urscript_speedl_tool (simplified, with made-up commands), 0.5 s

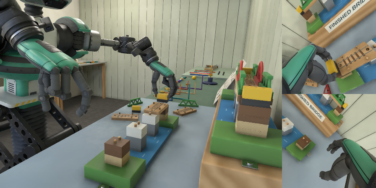R -154 127 404, 1 100 -1, 98 -1 -22, 65, tips 16 6 124, 24 87 125, 6 86 125, -10 41 65, -21 39 60. L 96 196 822, 1 100 -2, -91 1 41, 39, tips 15 -19 124, 23 -74 125, 6 -74 125, -10 -43 56, -22 -42 51. Base. Camera 331, 1 23 97, 100 -2 0

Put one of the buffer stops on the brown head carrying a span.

right: speedl(in_tool([0.000, 0.000, 0.000, 0.00, 0.00, 0.00]), a=5)
right: rq_move(82)
right: set_thumb([0.000, 0.000, 0.000])
right: set_index([0.000, 0.000, 0.000])
right: set_middle([0.000, 0.000, 0.000])
right: set_ring([0.000, 0.000, 0.000])
right: set_little([0.000, 0.000, 0.000])
left: speedl(in_tool([0.000, 0.000, 0.026, 0.00, 0.00, 0.00]), a=5)
left: rq_move(190)
left: set_thumb([0.000, 0.000, 0.000])
left: set_index([0.000, 0.000, 0.000])
left: set_middle([0.000, 0.000, 0.000])
left: set_ring([0.000, 0.000, 0.000])
left: set_little([0.000, 0.000, 0.000])
set_base([0.000, 0.000, 0.000])
